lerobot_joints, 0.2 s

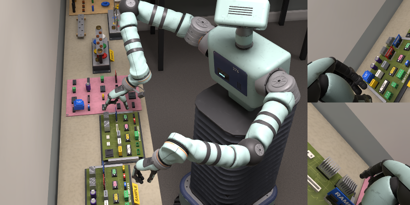R joints 111 74 -117 128 -159 86 -84, 495 -272 882, 7 -4 -100, 86 -50 8, 59, tips 13 -9 104, 14 88 104, 5 36 63. L joints 81 41 -23 60 101 -102 11, 681 200 1024, 0 0 -100, -71 70 0, 10, tips 13 -28 105, 18 -51 105, 4 -51 106. Torso joints 194. Base. Camera 1195 930 2160, -44 -59 -67, -80 60 0
{"right_j1.pos": 110.5, "right_j2.pos": 73.8, "right_j3.pos": -116.6, "right_j4.pos": 127.9, "right_j5.pos": -159.2, "right_j6.pos": 86.0, "right_j7.pos": -83.7, "right_grip.pos": 73, "right_thumb_x.pos": 12.7, "right_thumb_y.pos": -9.1, "right_thumb_z.pos": 103.7, "right_index_x.pos": 13.7, "right_index_y.pos": 87.9, "right_index_z.pos": 104.3, "right_middle_x.pos": 5.1, "right_middle_y.pos": 36.4, "right_middle_z.pos": 63.3, "left_j1.pos": 80.9, "left_j2.pos": 41.1, "left_j3.pos": -23.5, "left_j4.pos": 60.1, "left_j5.pos": 101.3, "left_j6.pos": -101.6, "left_j7.pos": 10.7, "left_grip.pos": 13, "left_thumb_x.pos": 12.8, "left_thumb_y.pos": -28.0, "left_thumb_z.pos": 104.7, "left_index_x.pos": 17.8, "left_index_y.pos": -50.6, "left_index_z.pos": 105.2, "left_middle_x.pos": 3.6, "left_middle_y.pos": -51.0, "left_middle_z.pos": 105.5, "t1.pos": 194.3, "forward.pos": 0.0, "left.pos": 0.0, "turn_left.pos": 0.0}

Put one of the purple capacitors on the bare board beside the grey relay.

{"right_j1.pos": 110.5, "right_j2.pos": 74.5, "right_j3.pos": -116.6, "right_j4.pos": 127.6, "right_j5.pos": -158.7, "right_j6.pos": 85.9, "right_j7.pos": -83.8, "right_grip.pos": 73, "right_thumb_x.pos": 12.7, "right_thumb_y.pos": -7.1, "right_thumb_z.pos": 103.9, "right_index_x.pos": 12.4, "right_index_y.pos": 87.7, "right_index_z.pos": 104.6, "right_middle_x.pos": 5.2, "right_middle_y.pos": 36.7, "right_middle_z.pos": 62.6, "left_j1.pos": 80.9, "left_j2.pos": 41.1, "left_j3.pos": -23.5, "left_j4.pos": 60.2, "left_j5.pos": 101.3, "left_j6.pos": -101.6, "left_j7.pos": 10.7, "left_grip.pos": 12, "left_thumb_x.pos": 12.8, "left_thumb_y.pos": -28.0, "left_thumb_z.pos": 104.8, "left_index_x.pos": 17.7, "left_index_y.pos": -50.9, "left_index_z.pos": 105.8, "left_middle_x.pos": 3.6, "left_middle_y.pos": -51.1, "left_middle_z.pos": 105.6, "t1.pos": 194.3, "forward.pos": 0.0, "left.pos": 0.0, "turn_left.pos": 0.0}
